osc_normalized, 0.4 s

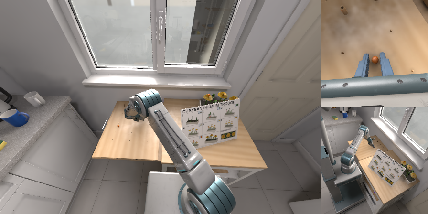R 623 342 0, 53 -20 -82, -35 -94 0, 22. Base. Head 3 46. Camera 4 154 769, 70 3 -72, 5 -100 0

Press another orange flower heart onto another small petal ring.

[0.000, 0.002, -0.003, 0.000, 0.000, 0.000, 0.71, 0.000, 0.000, 0.000, 0.000, 0.000]
